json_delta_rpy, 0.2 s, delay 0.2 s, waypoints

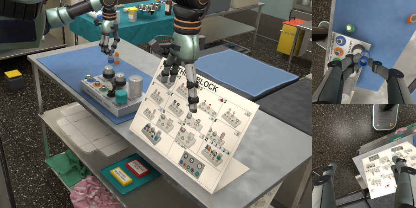R 410 -385 363, 0 0 -100, 0 100 0, 126, tips 0 -75 146, 12 74 147, -12 74 147. L 411 360 171, 1 0 -100, 81 59 1, 11, tips 0 16 144, 12 -13 146, -12 -12 146. Base. Camera 97 -1018 736, 32 80 -51, 94 -34 6

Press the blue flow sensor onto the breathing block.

{"right": {"position": {"x": -0.5, "y": -0.1, "z": 0.8}, "rotation": {"roll": 0.0, "pitch": -0.1, "yaw": 0.0}, "thumb": {"thumb_x": 0.0, "thumb_y": 0.1, "thumb_z": 0.0}, "index": {"index_x": 0.0, "index_y": -0.1, "index_z": 0.0}, "middle": {"middle_x": 0.0, "middle_y": -0.1, "middle_z": 0.0}}, "left": {"position": {"x": -86.2, "y": -32.6, "z": -20.0}, "rotation": {"roll": 0.0, "pitch": 0.5, "yaw": 0.1}, "grip": 0.00, "thumb": {"thumb_x": 0.0, "thumb_y": -21.4, "thumb_z": -10.5}, "index": {"index_x": 0.0, "index_y": 19.1, "index_z": -9.1}, "middle": {"middle_x": 0.0, "middle_y": 19.4, "middle_z": -9.2}}, "base": {"forward": 0.1, "left": -0.8, "turn_left": 0.0}}
